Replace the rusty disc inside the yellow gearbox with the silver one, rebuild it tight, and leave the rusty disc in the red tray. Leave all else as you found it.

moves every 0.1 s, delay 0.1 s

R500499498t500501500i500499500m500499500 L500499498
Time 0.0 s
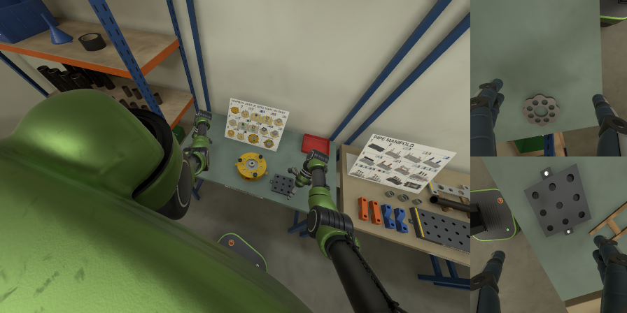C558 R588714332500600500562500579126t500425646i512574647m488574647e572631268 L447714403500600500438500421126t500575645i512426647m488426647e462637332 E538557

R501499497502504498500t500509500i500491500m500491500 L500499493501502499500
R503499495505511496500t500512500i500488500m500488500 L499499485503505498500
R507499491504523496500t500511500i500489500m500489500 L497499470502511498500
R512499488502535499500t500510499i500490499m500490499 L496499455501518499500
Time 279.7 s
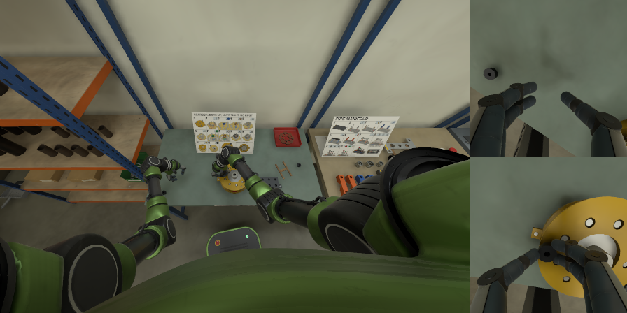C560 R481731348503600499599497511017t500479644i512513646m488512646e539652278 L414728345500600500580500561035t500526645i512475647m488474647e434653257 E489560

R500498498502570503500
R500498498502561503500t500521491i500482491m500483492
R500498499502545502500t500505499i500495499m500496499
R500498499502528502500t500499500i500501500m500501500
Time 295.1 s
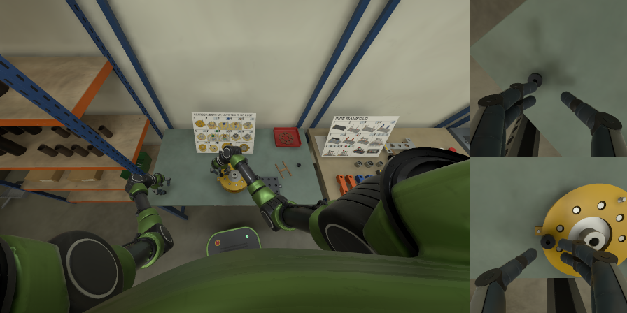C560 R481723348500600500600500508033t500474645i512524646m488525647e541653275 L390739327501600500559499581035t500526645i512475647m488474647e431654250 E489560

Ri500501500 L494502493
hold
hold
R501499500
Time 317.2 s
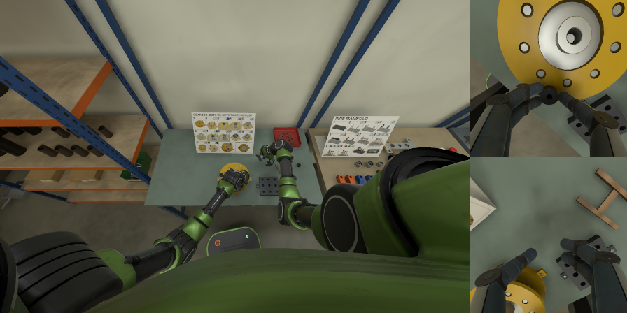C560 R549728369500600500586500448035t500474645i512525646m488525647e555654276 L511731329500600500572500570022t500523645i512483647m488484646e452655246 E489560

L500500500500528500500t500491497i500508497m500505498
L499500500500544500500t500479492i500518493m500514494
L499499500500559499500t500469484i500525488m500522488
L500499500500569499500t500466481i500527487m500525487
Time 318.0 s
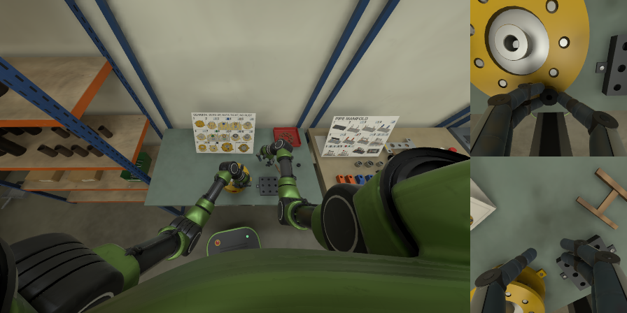C560 R549728369500600500586500448035t500474645i512525646m488525647e555654276 L510731330498600501593502464016t500520644i512486646m488487645e458651263 E489560

L501498500498581499500
L501498500498580500500
L501498499498580500500
L501498499498581501500
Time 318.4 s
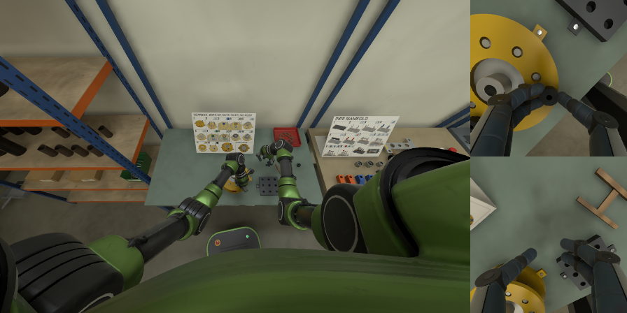C560 R550728369500600500585500448035t500474645i512525646m488525647e555654276 L511732330500600502541502409016t500520644i512486646m488487645e465645273 E489560

L501498499499581501500
L501498498499581501500
L501498498499581501500
L501498498500581502500
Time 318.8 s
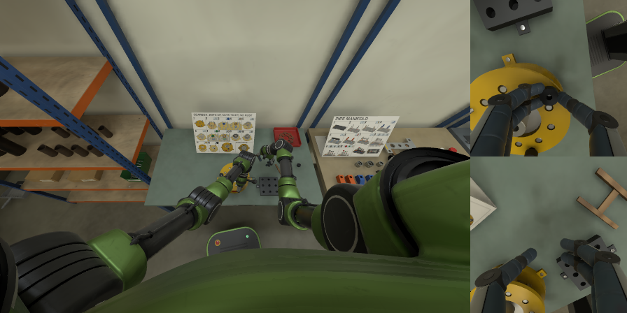C560 R550728369500600500586500448035t500474645i512525646m488525647e555654276 L511732330501600501454501411016t500520644i512486646m488487645e475639279 E489560

L501498498500581502500
L501498498501581502500
L500498498501581501500
L500498498501581501500
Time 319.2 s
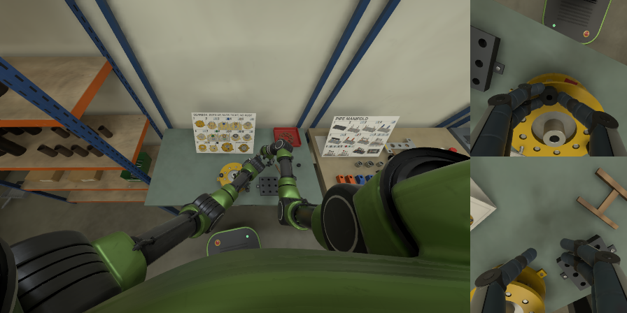C561 R550728369500600500586500448035t500474645i512525646m488525647e555654275 L511732330501600499400501491016t500520644i512486646m488487645e475644268 E489560

L500498498501581501500
L500498498502581501500
L499498498502581501500
L499498498503581500500
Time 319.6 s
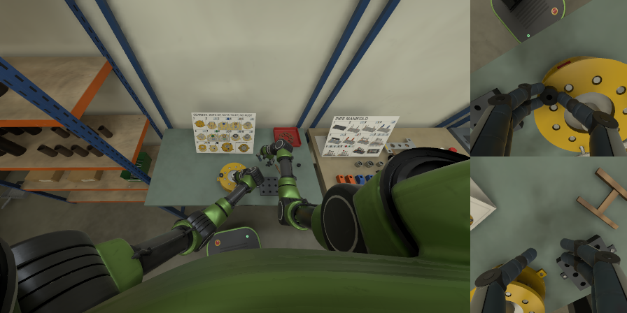C561 R550728369500600500585500448035t500474645i512525646m488525647e555654275 L511732329501600498423502564016t500520644i512486646m488487645e468650259 E489560

L499498498503577500500
L499498498503571499500
L499498499503561499500t500478491i500518493m500517493
L499498499502545499500t500495499i500504499m500504499
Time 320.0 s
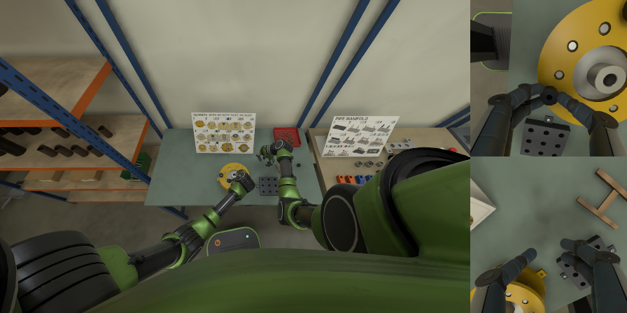C561 R549728369500600500586500448035t500474645i512525646m488525647e555654275 L511732329499600498508502600016t500520644i512486646m488487645e455655247 E489560

L499498499502528499500t500501500i500499500m500499500
L499498499501514499500t500502500i500498500m500498500
L500499500501506499500t500503499i500497499m500497499
L500499500t500504500i500494500m500493500
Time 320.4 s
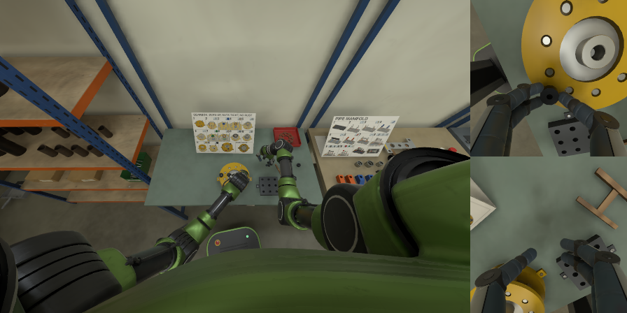C560 R549728369500600500585500448035t500474645i512525646m488525647e555654276 L511731329499600500539501592022t500523645i512484647m488485646e453655246 E489560

Lt500506500i500490500m500490500
Lt500503501i500492500m500492501
Lt500500501i500496500
L499499498500487500500
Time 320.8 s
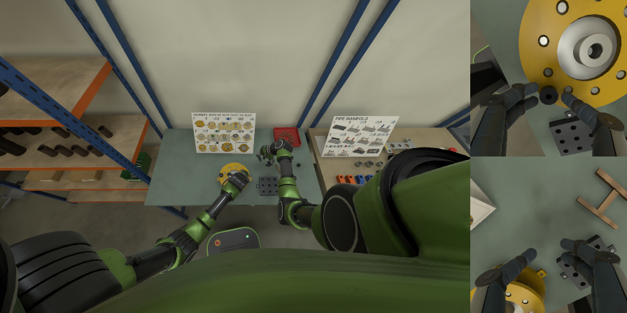C560 R549728369500600500586500448035t500474645i512525646m488525647e555654276 L511731330500600500540500592035t500528645i512475646m488476646e453655246 E489560

L499498498500470500500
L500497499500454500500
L500497499500440500500
L501497500501430500500
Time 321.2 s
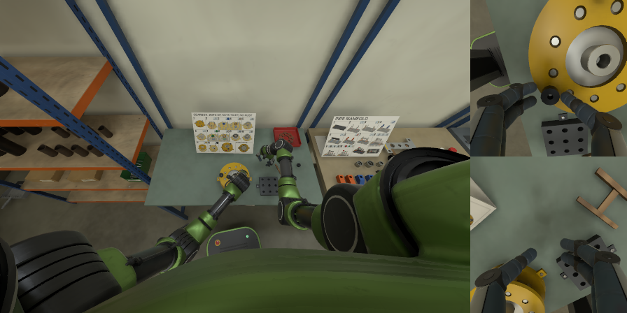C560 R550728369500600500585500448035t500474645i512525646m488525647e555654276 L511731329500600499508501600034t500526645i512475646m488475646e456655248 E489560

L501497501501424501500
L501497502502421501500
L500497501501420501500
L500498500500419501500
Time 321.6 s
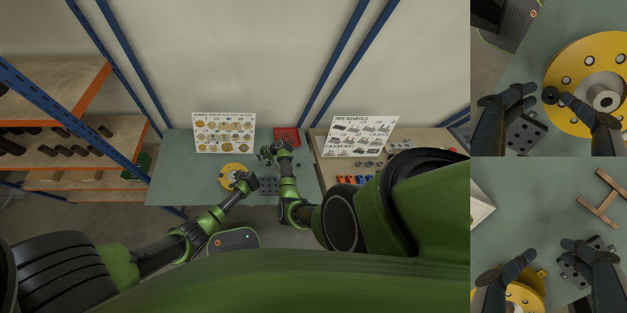C560 R549728369500600500585500448035t500474645i512525646m488525647e555654276 L511731329501600499440501580034t500526645i512475646m488475646e464652255 E489560

L499498500500419501500
L499498500499419502500
L498498499498420501500
L498497499498420501500
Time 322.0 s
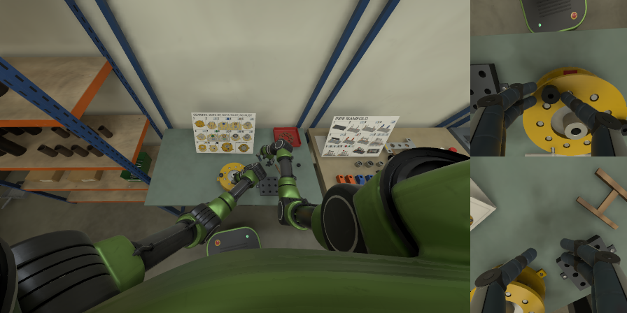C560 R549728369500600500585500448035t500474645i512525646m488525647e555654276 L511731330501600501400501503034t500526645i512475646m488475646e474645267 E489560

L498498498498420500500
L498498498498419500500
L498498498498419499500
L498498498498419499500
